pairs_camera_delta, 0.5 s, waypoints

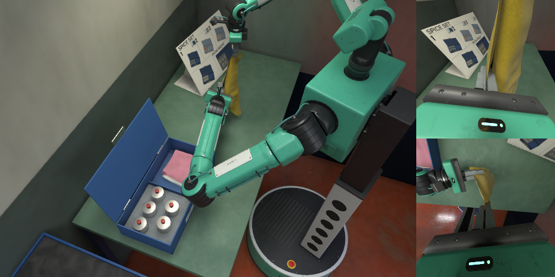R 115 -355 1387, 5 62 78, 9 -78 62, 2. L 58 -231 1539, 14 -57 81, 95 32 7, 2. Base. Camera 2135, -1 -62 -78

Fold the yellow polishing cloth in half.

R: position x=+0 y=+0 z=+0 rotation rx=+0.0 ry=+0.0 rz=+0.0 grip=-2 | L: position x=+0 y=+0 z=+0 rotation rx=-0.3 ry=-0.3 rz=-0.4 grip=-2 | base forward=+0 left=+0 turn_left=+0.0
